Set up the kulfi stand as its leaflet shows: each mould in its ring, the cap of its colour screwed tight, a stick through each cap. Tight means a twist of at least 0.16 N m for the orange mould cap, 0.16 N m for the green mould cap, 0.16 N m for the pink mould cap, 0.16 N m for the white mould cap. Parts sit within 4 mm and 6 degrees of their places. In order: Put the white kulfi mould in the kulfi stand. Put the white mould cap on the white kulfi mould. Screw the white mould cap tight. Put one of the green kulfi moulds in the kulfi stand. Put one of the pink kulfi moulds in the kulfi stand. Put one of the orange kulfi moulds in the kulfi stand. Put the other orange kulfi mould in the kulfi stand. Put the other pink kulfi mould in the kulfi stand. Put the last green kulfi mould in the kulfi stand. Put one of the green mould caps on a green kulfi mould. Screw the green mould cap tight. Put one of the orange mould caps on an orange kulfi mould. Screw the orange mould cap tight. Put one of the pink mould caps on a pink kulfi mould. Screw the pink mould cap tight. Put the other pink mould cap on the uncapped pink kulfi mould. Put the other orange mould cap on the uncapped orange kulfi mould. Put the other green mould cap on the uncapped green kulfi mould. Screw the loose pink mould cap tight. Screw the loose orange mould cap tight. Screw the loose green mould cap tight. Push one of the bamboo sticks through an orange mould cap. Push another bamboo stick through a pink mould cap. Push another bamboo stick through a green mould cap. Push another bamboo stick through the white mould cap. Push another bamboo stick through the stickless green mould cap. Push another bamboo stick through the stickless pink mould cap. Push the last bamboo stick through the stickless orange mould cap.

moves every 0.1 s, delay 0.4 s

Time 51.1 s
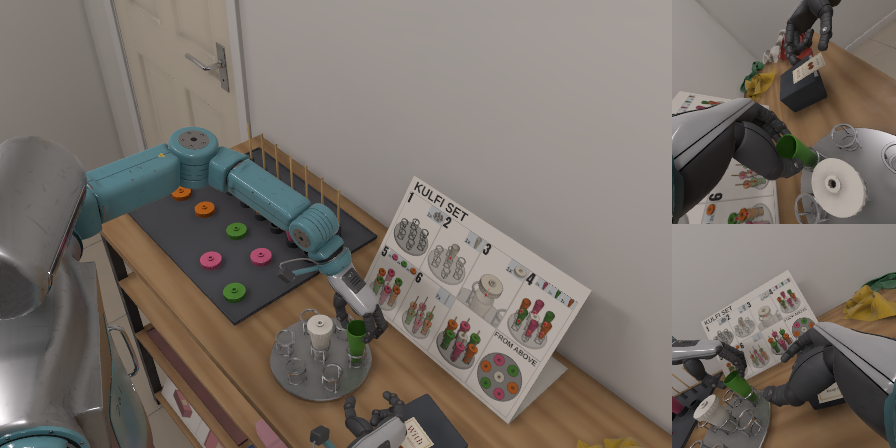C542 R516738401482534592598500519029t515516624i515577625m506543574e474707287 L512745444502600500420502560035t515478624i521429625m504429625e435685500

L500501500
L499503500
L499505500
L500505500
hold
L500502500
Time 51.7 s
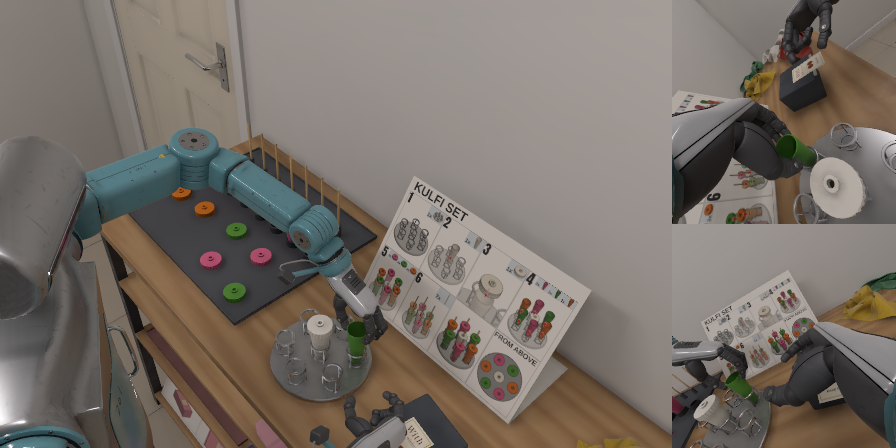C542 R516738401482534592598500519029t515516624i515577625m506543574e474707287 L513745444503600500420502560035t515478624i521429625m504429625e435686500

hold
hold
hold
hold
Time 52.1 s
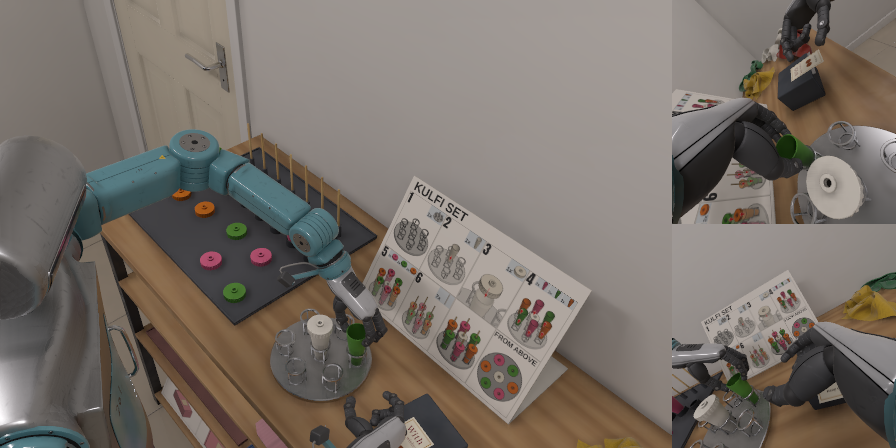C542 R516738401482534592598500519029t515516624i515577625m506543574e474707287 L512747444503600500420502560035t515478624i521429625m504429625e435687499

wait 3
Lt501493499i499504499m500503499
Lt500501500i500501500m500501500
Li500499500m500499500
Lt500501500i500498500m500498500
Lt500501500i500497500m500497500
Lt500502500i500497500m500497500
Lt500505500i500495500m500494500
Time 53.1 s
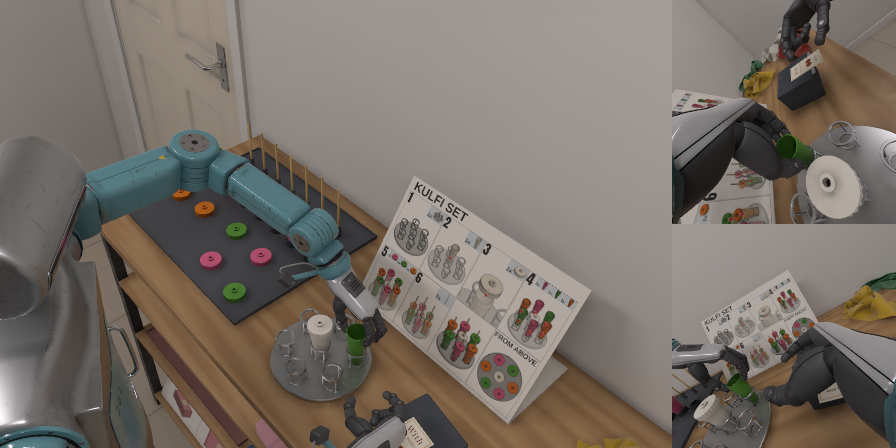C542 R516738401482534592598500519029t515516624i515577625m506543574e474707287 L512747444503600500420502560037t515480624i521428625m504428625e435687499

L500500500
Lm500497500
hold
L500497500
L500493500
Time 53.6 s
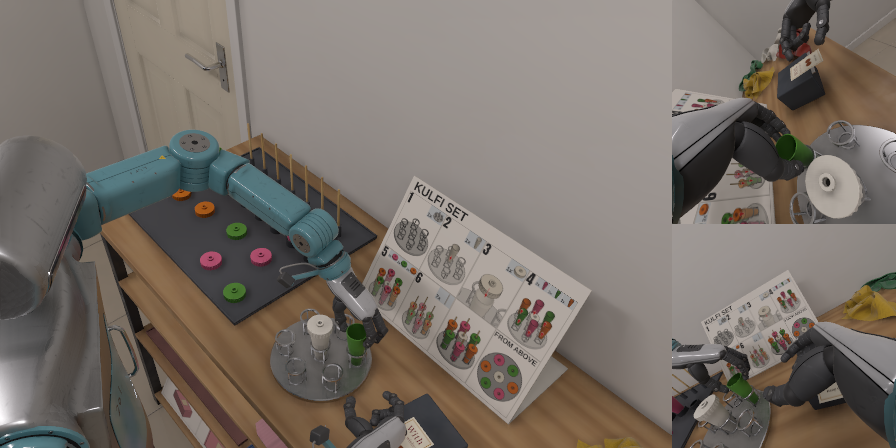C542 R516738401482534592598500519029t515516624i515577625m506543574e474707287 L512747444503600500420502560043t515482624i521424625m504424626e435687499

L500485501
L499477502e498485503
L497473507
L494475515
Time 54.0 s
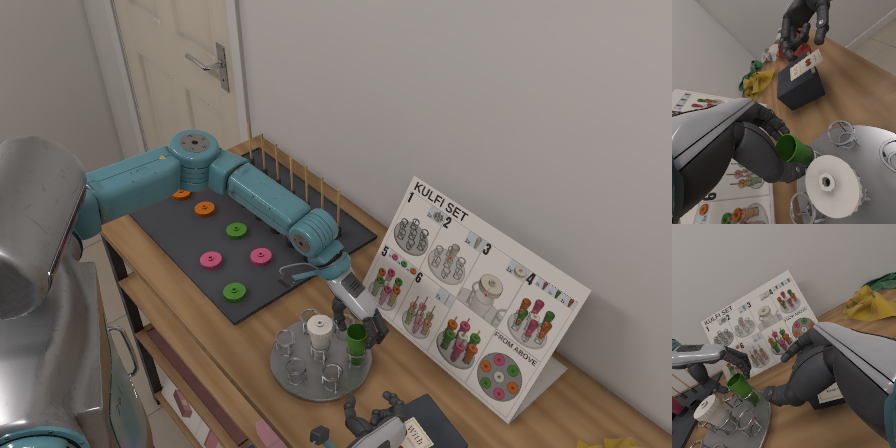C542 R516738401482534592598500519029t515516624i515577625m506543574e474707287 L512747444503600500420502560049t515485624i521422625m504421626e434687500

L490483526t500503500i500497500m500497500
L486492537500501501500
L483499544
L481504546
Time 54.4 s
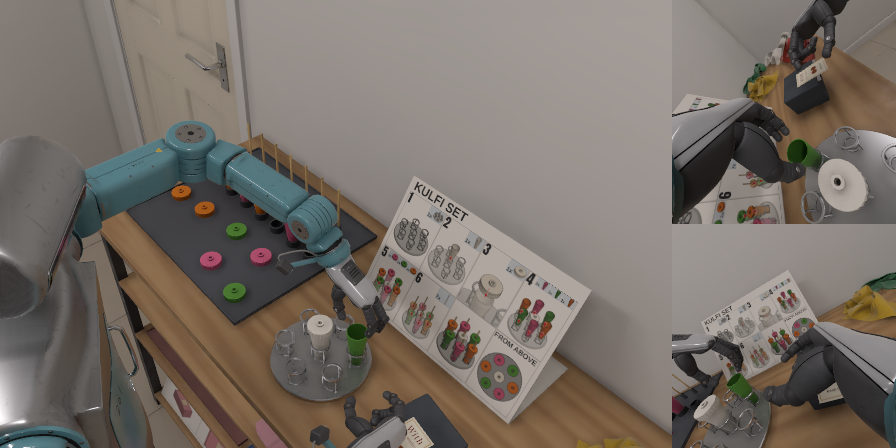C542 R516738401482534592598500519029t515516624i515577625m506543574e474707287 L512738445503600501420502560049t515485624i521422625m504421626e433682501

L481505547
L481505548500501501500e471501515
L481505549e474500512
L481505549
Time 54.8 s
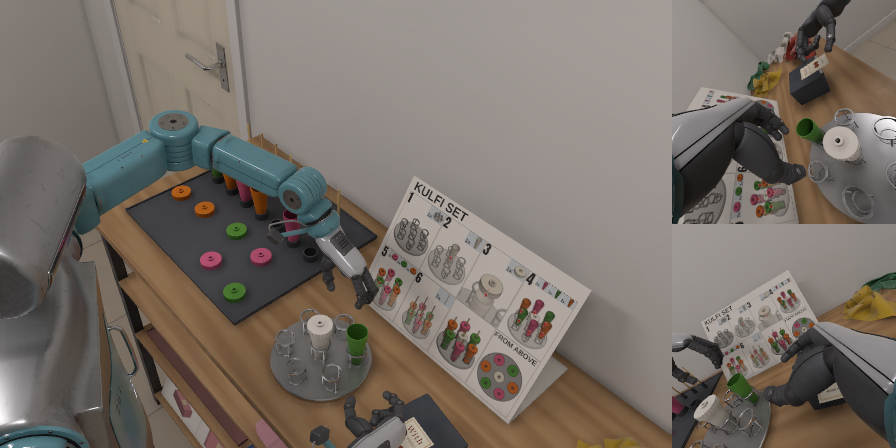C542 R516738401482534592598500519029t515516624i515577625m506543574e474707287 L506734459502600500420501560054t515488624i521419625m504418625e424681508

L481505549
L481505549500501501500
L481505548
L481505548
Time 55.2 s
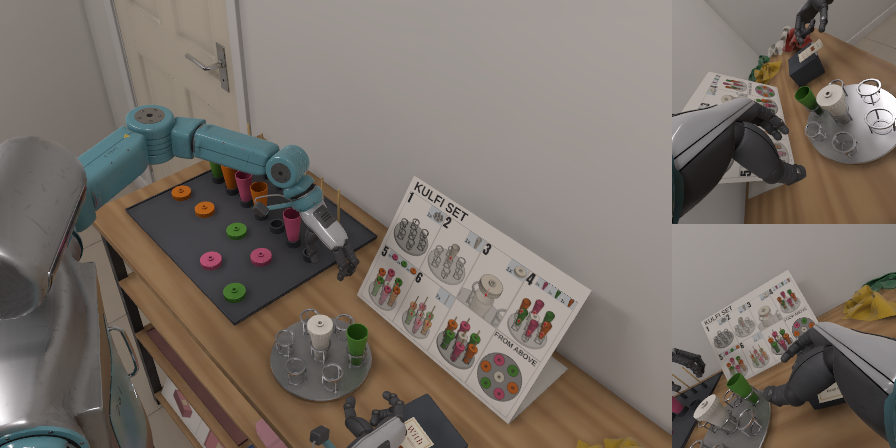C542 R516738401482534592598501519029t515516624i515577625m506543574e474707287 L498736480502600500421501561054t515488624i521419625m504418625e411682515

L481505548
L481505549e493499503
L483505546500501501500
L485504540
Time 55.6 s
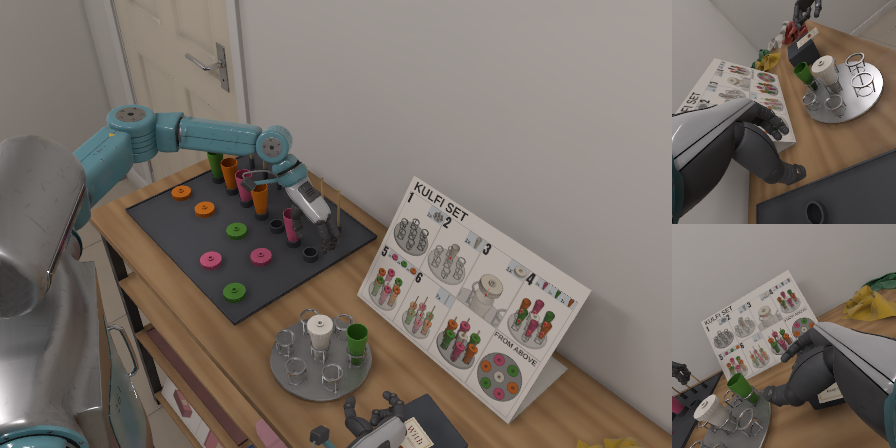C542 R516738401482534592598500519029t515516624i515577625m506543574e474707287 L490738501501600500421501562054t515488624i521419625m504418625e401684518

L488504531
L491503521
L495501511
hold
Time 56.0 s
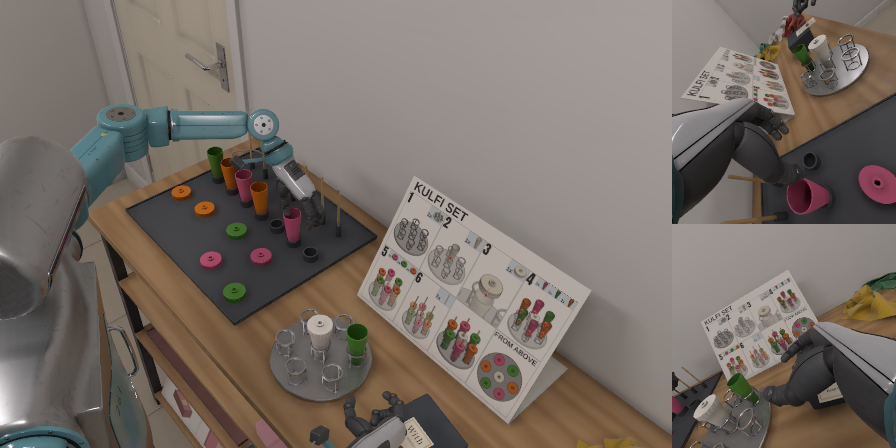C542 R516738401482534592598501519029t515516624i515577625m506543574e474707287 L481740521501600500422501562055t515488624i521419625m504418625e397685519

L500500501
hold
hold
L500504500
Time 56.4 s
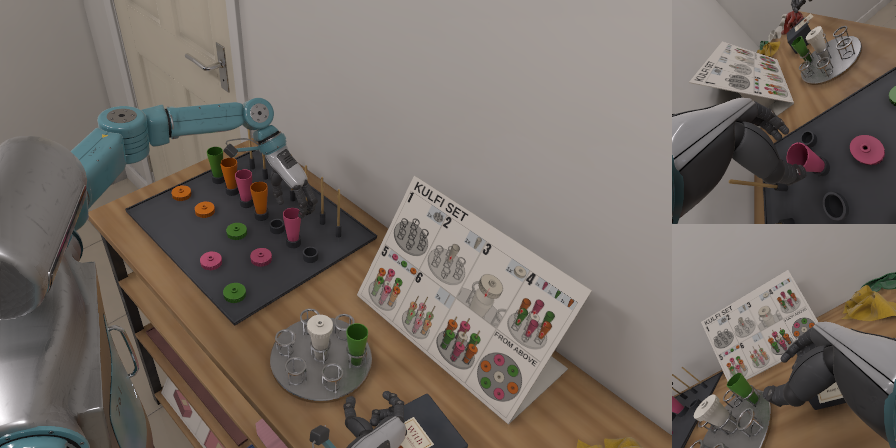C542 R516738401482534592598500519029t515516624i515577625m506543574e474707287 L477741531501600500422501563055t515488624i521419625m504418625e397685519

L500509500t500497500i500502500m500503500
L501514500t500495500m500502500
L501515501t500498500m500502500
L500513501t500496500i500502500m500501500
L500509500t500501500i500501500
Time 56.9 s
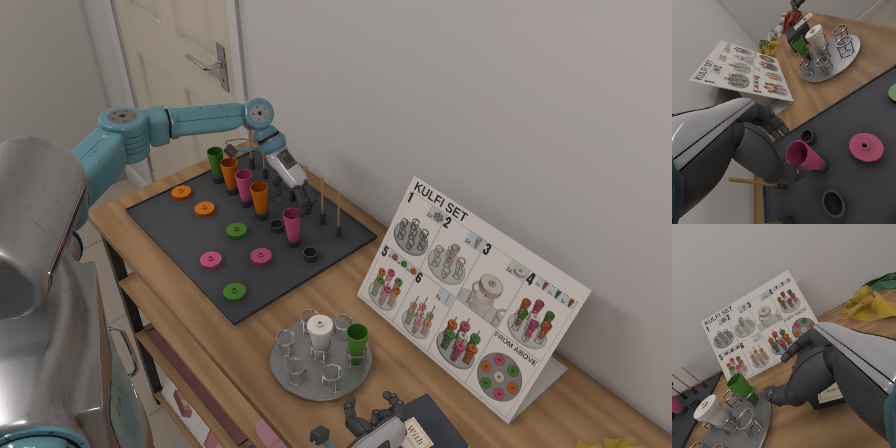C542 R516738401482534592598500519029t515516624i515577625m506543574e474707287 L477742531500600500422500563054t515488624i521419625m504418625e397686519

L500504500
hold
hold
Lt500495500i500505500m500505500
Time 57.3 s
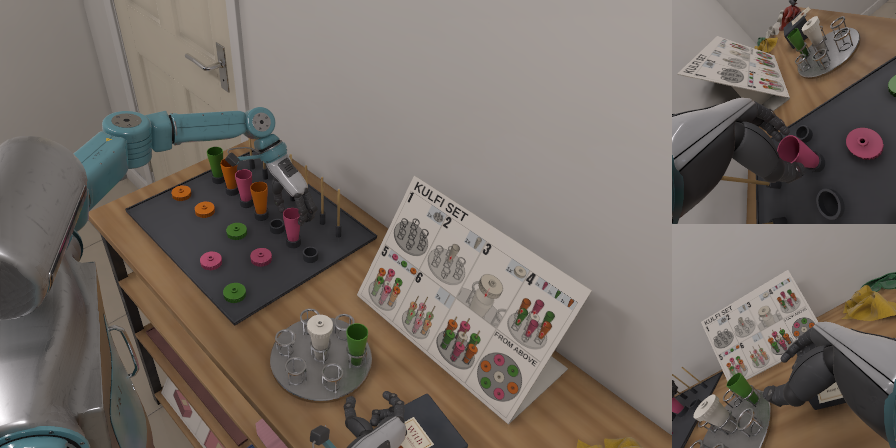C542 R516738401482534592598500519029t515516624i515577625m506543574e474707287 L477748531500600500422500563048t515484624i521421625m504421626e398688518

Lt500495500
Lm500505500
Lt500496500i500504500m500505500
Lt500496500i500504500m500505500
Lt500496500i500504500m500505500
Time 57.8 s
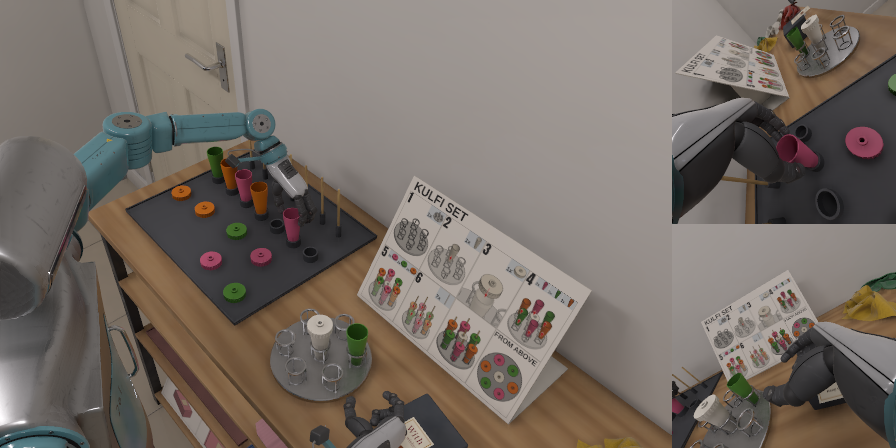C542 R516738401482534592598500519029t515516624i515577625m506543574e474707287 L477749531500600500422500563048t515485624i521422625m504422626e398688518

Lt500499500i500501500m500501500
Lt500494499i500503500m500502499
Lt501488498i500505499m500503499
Lt501486497i500508498m500504498
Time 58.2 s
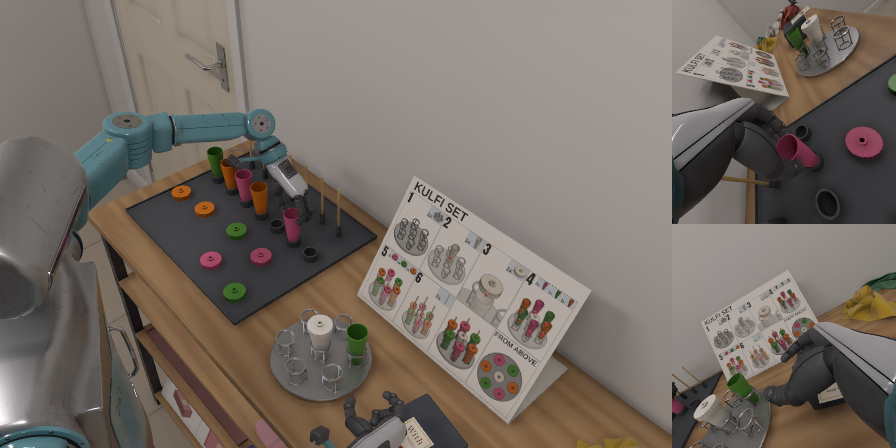C542 R516738401482534592598500519029t515516624i515577625m506543574e474707287 L477749531500600500422500563038t515480625i521427625m504428626e398688518

hold
L500498500t501486497i499509498m501506498
L500493500
L500484499
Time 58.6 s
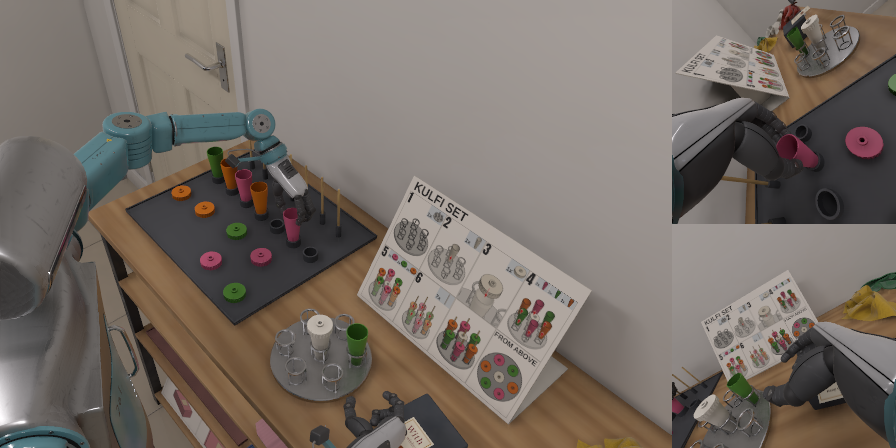C542 R516738401482534592598500519029t515516624i515577625m506543574e474707287 L477749531500600500422500563035t515479624i521428625m504429626e398688518

L501476497
L504472491
L507474483e497488501
L511481472e500489501
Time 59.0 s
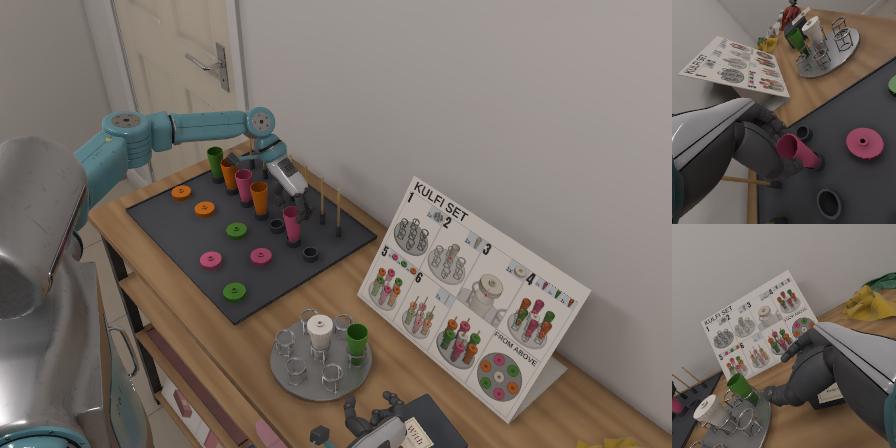C542 R516738401482534592598500519029t515516624i515577625m506543574e474707287 L477747531500600500422500563035t515478624i521428625m504429625e398688518

L516489461
L519496453500499500500
L521499450
L521500449
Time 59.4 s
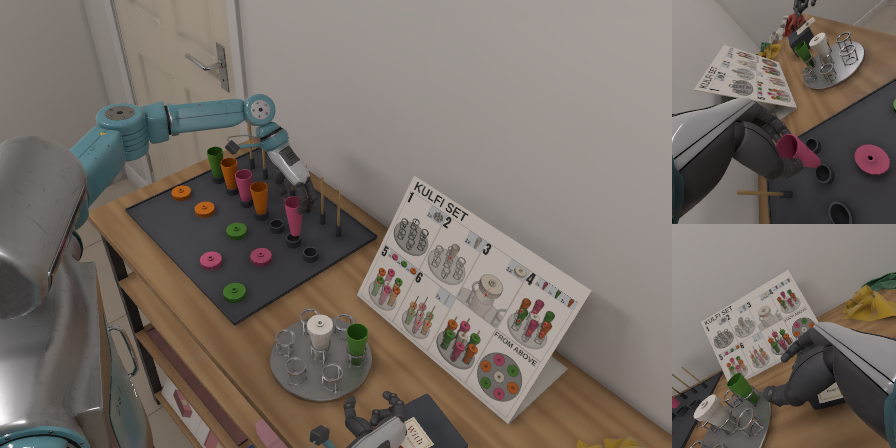C542 R516738401482534592598500519029t515516624i515577625m506543574e474707287 L480736526500600500422500563035t515478624i521428625m504429625e397684519

L521501449500499500500
L521501449e520497494
L521500449e524496492
L521500450e526497490
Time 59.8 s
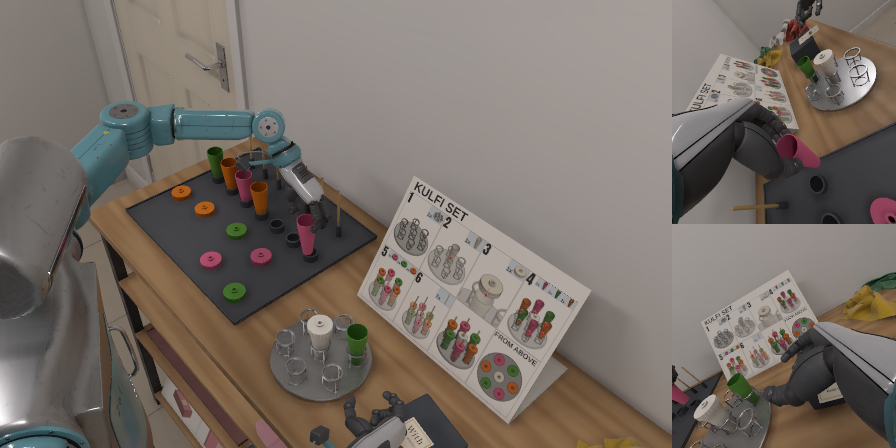C542 R516738401482534592598500519029t515516624i515577625m506543574e474707287 L488734506500600500421500562035t515478624i521428625m504429625e399682519

L521501450499499500500e528498488
L519501452
L517501457
L513500467
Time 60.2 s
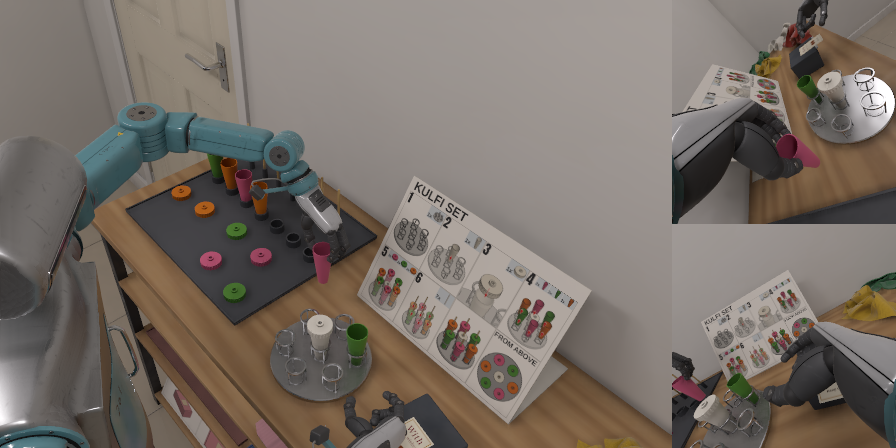C542 R516738401482534592598500519029t515516624i515577625m506543574e474707287 L497734484500600501421499561035t515478624i521428625m504429625e408682516

L509500478
L505500488
hold
L500500500500499499500
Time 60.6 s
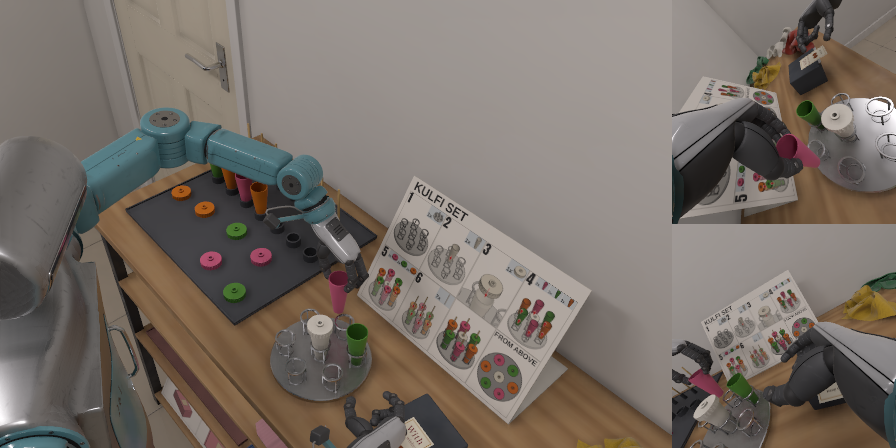C542 R516738401482534592598500519029t515516624i515577625m506543574e474707287 L505735465499600500420500560035t515478624i521428625m504429625e420681510

hold
L500500500500500500500
L500501500
L500503500
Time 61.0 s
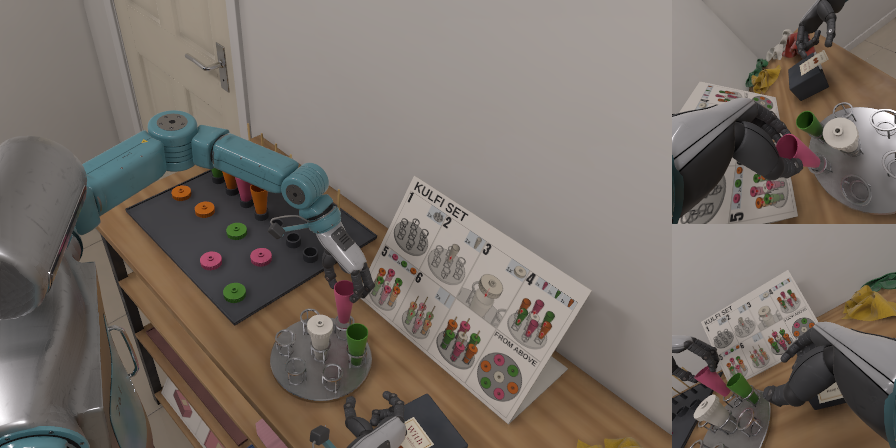C542 R516738401482534592598500519029t515516624i515577625m506543574e474707287 L507735461500600500420500560035t515478624i521428625m504429625e425681508

L500507501
L501512501499500500500
L501516501
L501517501
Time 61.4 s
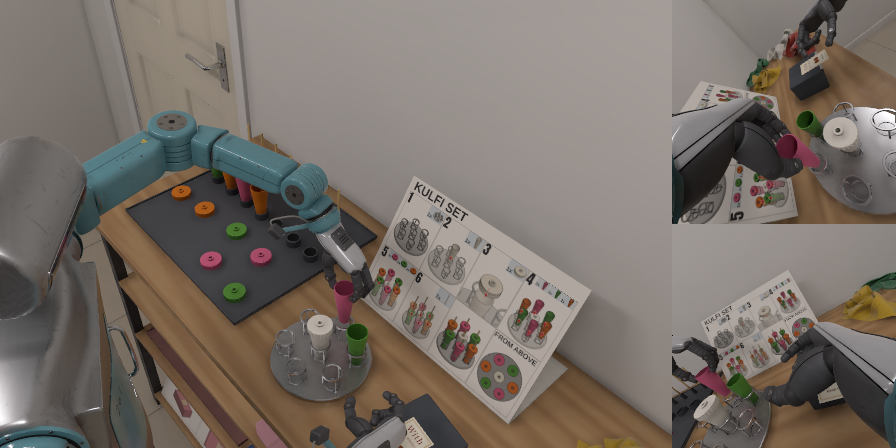C542 R516738401482534592598500519029t515516624i515577625m506543574e474707287 L507735461500600500420500560035t515478624i521428625m504429625e424681508

L500516500e501504499
L500512500
L500508500
hold
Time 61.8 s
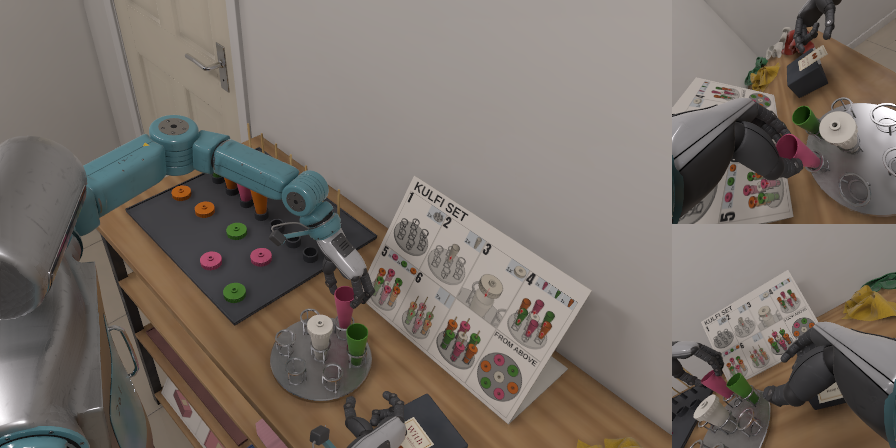C542 R516738401482534592598500519029t515516624i515577625m506543574e474707287 L507740461500600499420501560035t515478624i521428625m504429625e424684508

hold
hold
hold
L499501500
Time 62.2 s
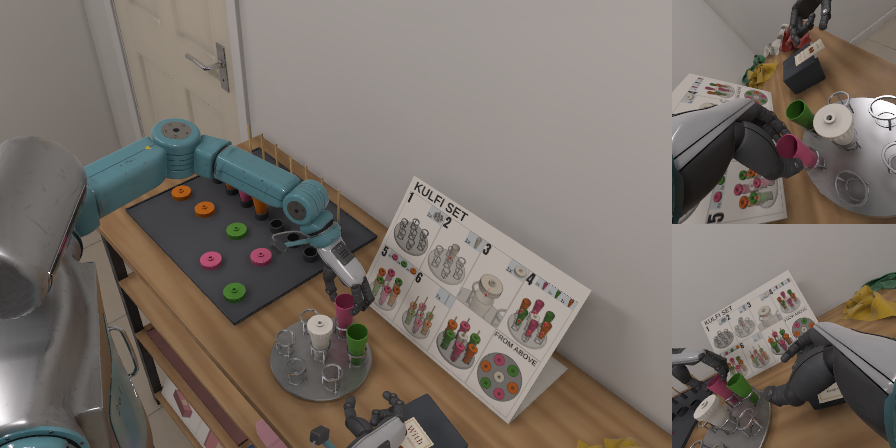C542 R516738401482534592598500519029t515516624i515577625m506543574e474707287 L507745461500600499420501560035t515478624i521428625m504429625e425685507

hold
L499502500
L500504500
L500505500
L500504500
L500503500
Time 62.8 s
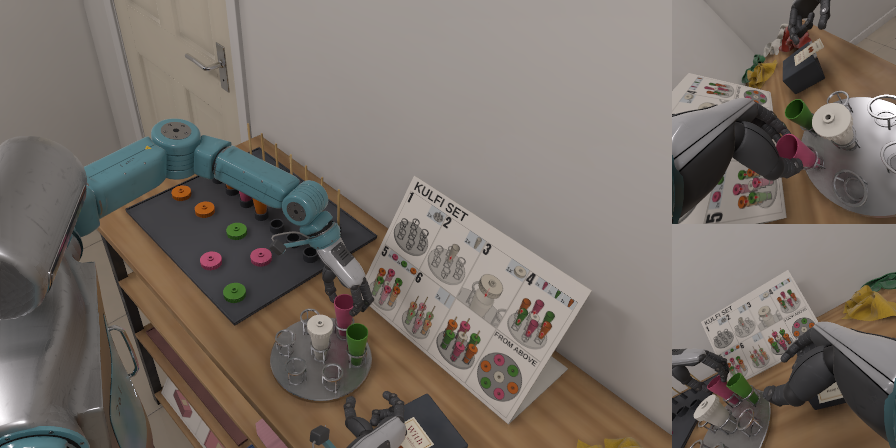C542 R516738401482534592598500519029t515516624i515577625m506543574e474707287 L507745461500600499420501560035t515478624i521428625m504429625e425686508

hold
hold
Lt500490498i500507499m500504499
Lt500497500i500502500m500501500
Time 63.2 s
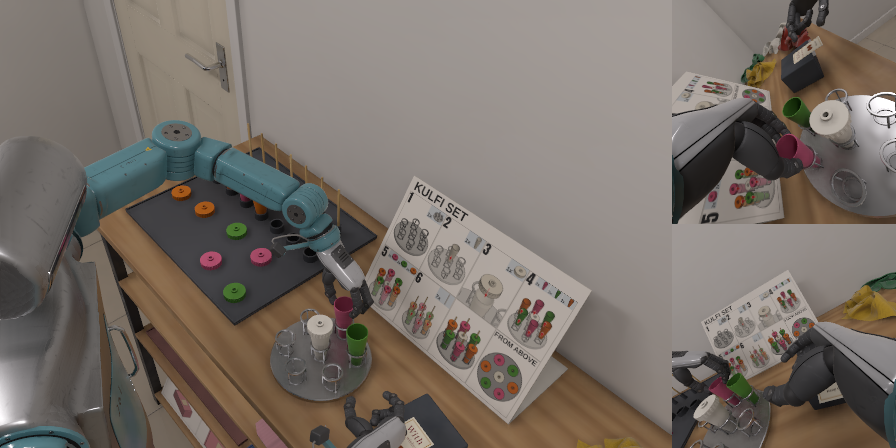C542 R516738401482534592598500519029t515516624i515577625m506543574e474707287 L507747461500600499420501560035t515478624i521428625m504429625e425687507

Lt500501500i500499500m500499500
Lt500501500i500499500
Lt500501500i500498500m500498500
Lt500502500i500497500m500497500
Lt500505500i500494500m500493500
hold
Li500497500m500496500
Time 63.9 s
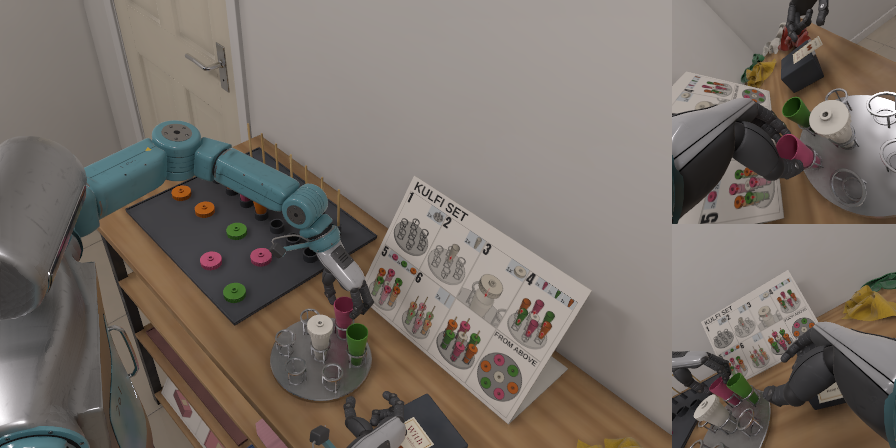C542 R516738401482534592598500519029t515516624i515577625m506543574e474707287 L507747461500600499420501560038t515481624i521427625m504428625e425687507

Lt500501500
L500499500
L500495500
L500489500
